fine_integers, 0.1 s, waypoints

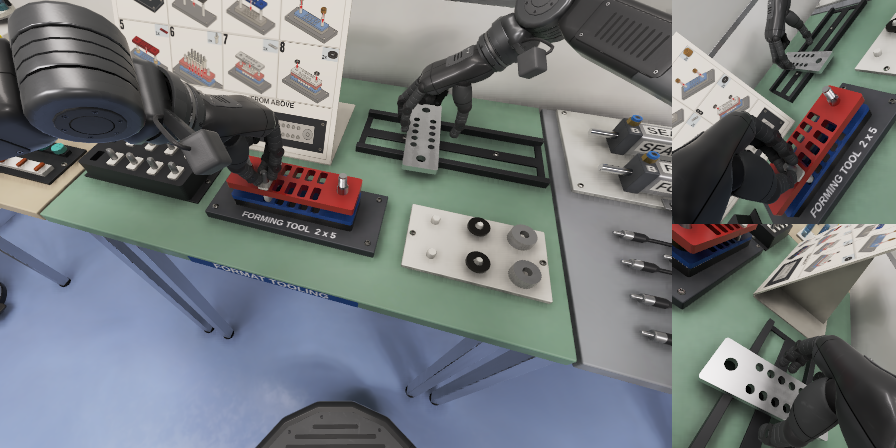R 627 -174 42, 0 0 -100, 28 96 0, 72, tips 15 3 124, 24 90 125, 6 90 125, -10 40 66, -22 39 60. L 465 99 90, 10 -2 -100, -77 63 -9, 2, tips 14 -37 124, 24 -55 126, 6 -54 126, -10 -41 61, -21 -40 55. Camera 160 0 396, 58 0 -82, 0 -100 0
62716,-17368,4205,-4506,-31075,-40,7183,1499,313,12441,2389,9005,12543,650,8986,12538,-1010,4033,6585,-2159,3873,5956,46460,9935,8974,-13169,27652,-938,202,1393,-3711,12417,2404,-5454,12550,627,-5372,12592,-958,-4068,6103,-2101,-4009,5480

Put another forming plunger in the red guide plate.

62715,-17278,4235,-4558,-31070,-7,7238,1494,284,12446,2381,8985,12537,646,9005,12540,-1013,4039,6592,-2134,3866,5953,46469,9935,9164,-13267,27628,-930,416,1381,-3691,12423,2404,-5654,12550,627,-5572,12592,-970,-4087,6169,-2144,-4010,5557
